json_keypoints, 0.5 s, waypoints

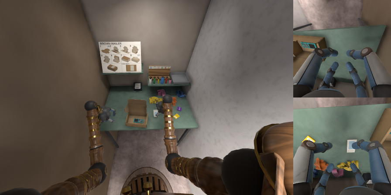R 664 -254 128, 28 -4 -96, 78 59 20, 92, tips 0 -56 179, 56 0 179, 0 56 179, -56 0 179. L 653 258 146, 21 -22 -95, -51 80 -30, 44, tips 0 32 179, 32 0 179, 0 -31 179, -32 0 179. Base. Head -8 47. Camera 115 -10 973, 67 -10 -74, -14 -99 0
{"right": {"points": [630.6, -248.9, 243.5, 619.9, -286.9, 117.0, 707.9, -220.8, 139.6], "thumb": [0.0, -56.0, 179.0], "index": [56.2, -0.4, 178.7], "middle": [-0.4, 56.0, 179.1], "ring": [-56.0, 0.2, 178.7]}, "left": {"points": [627.0, 284.7, 260.1, 636.2, 284.0, 136.2, 669.0, 232.4, 155.5], "thumb": [0.0, 32.3, 179.0], "index": [31.8, -0.2, 178.8], "middle": [-0.3, -31.4, 179.3], "ring": [-31.5, 0.3, 178.9]}, "base": [0.0, 0.0, 0.000], "head": [-0.145, 0.828]}

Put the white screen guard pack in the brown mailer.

{"right": {"points": [718.2, -241.8, 240.7, 708.6, -281.2, 114.6, 795.7, -213.9, 137.0], "thumb": [0.0, -56.1, 179.0], "index": [56.0, -0.4, 179.4], "middle": [-0.4, 56.1, 179.1], "ring": [-56.0, 0.2, 179.5]}, "left": {"points": [627.2, 284.5, 259.9, 636.4, 283.7, 136.0, 669.2, 232.0, 155.4], "thumb": [0.0, 32.8, 179.0], "index": [31.4, -0.2, 178.9], "middle": [-0.3, -31.2, 179.3], "ring": [-31.3, 0.3, 178.9]}, "base": [0.0, -0.2, 0.000]}
